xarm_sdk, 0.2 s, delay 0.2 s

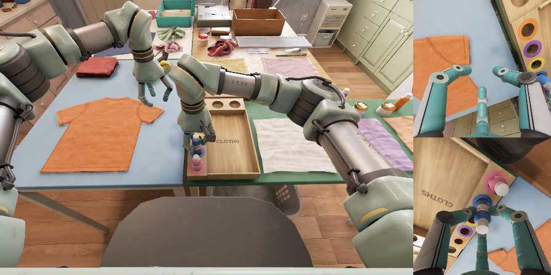R 446 34 92, 0 -2 -100, -1 100 -2, 25, tips 0 -20 146, 19 11 146, -17 10 146. L 607 182 140, 0 0 -100, 1 -100 0, 46, tips 0 31 147, 27 -15 147, -27 -15 147. Base. Head 0 52. Camera 103 1 553, 62 0 -79, 0 -100 0
right.set_servo_cartesian([446.2, 33.6, 92.4, -179.1, -0.2, -179.6])
right.set_gripper_position(148)
right.move_thumb(0.0, -19.8, 146.4)
right.move_index(18.7, 10.6, 146.3)
right.move_middle(-17.2, 9.8, 145.9)
left.set_servo_cartesian([606.6, 182.5, 139.7, 179.9, -0.3, 0.4])
left.set_gripper_position(276)
left.move_thumb(0.0, 31.1, 146.7)
left.move_index(27.3, -15.4, 147.0)
left.move_middle(-26.7, -15.4, 146.8)
base.move(0.0, 0.0, 0.0)
head.move(0.0, 51.6)

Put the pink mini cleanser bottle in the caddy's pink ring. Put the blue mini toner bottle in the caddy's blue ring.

right.set_servo_cartesian([446.3, 33.3, 83.8, -179.1, -0.2, -179.5])
right.set_gripper_position(60)
right.move_thumb(1.0, -9.9, 142.4)
right.move_index(7.5, 3.0, 140.4)
right.move_middle(-7.6, 4.2, 141.6)
left.set_servo_cartesian([606.6, 182.5, 139.6, 180.0, -0.3, 0.4])
left.set_gripper_position(279)
left.move_thumb(0.0, 30.9, 146.7)
left.move_index(27.3, -15.5, 146.9)
left.move_middle(-26.9, -15.0, 146.7)
base.move(0.0, -0.1, 0.0)
